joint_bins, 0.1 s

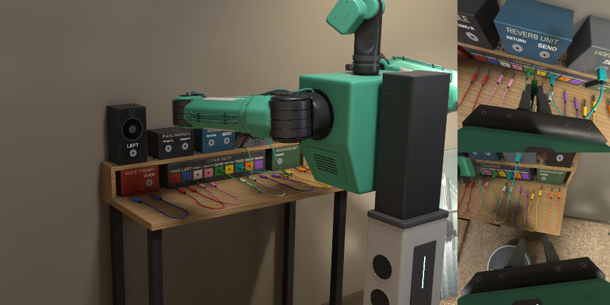R joints 86 86 -66 140 89 -80 35, 433 -332 282, 44 16 -88, 34 -94 0, 37. L joints 86 13 -92 92 45 -85 87, 687 -32 163, 65 6 -76, 7 -100 -2, 12. Torso joints 663. Base. Camera -1108 1249 632, 80 -55 -22, -56 -83 1

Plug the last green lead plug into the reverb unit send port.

128 128 128 128 128 128 128 85 128 127 128 125 129 130 124 0 128 128 128 128
